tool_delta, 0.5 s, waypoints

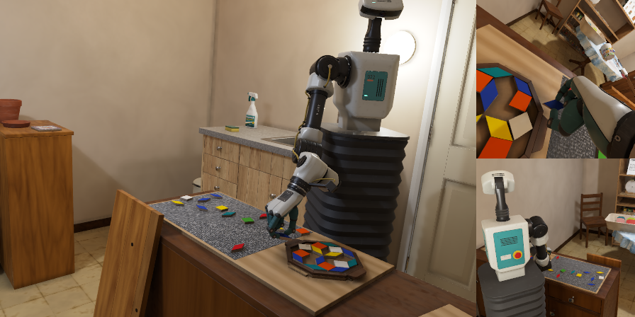R 154 445 1019, 0 100 0, -82 0 -57, 10, tips 17 29 107, 18 63 108, 6 45 63, -10 42 56, -22 42 50. Base. Camera 496, 1 21 98, 100 -7 0

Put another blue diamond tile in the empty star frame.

R612431503500500489490t500505497i501493496m500499501r500500500l500500500 B500500500
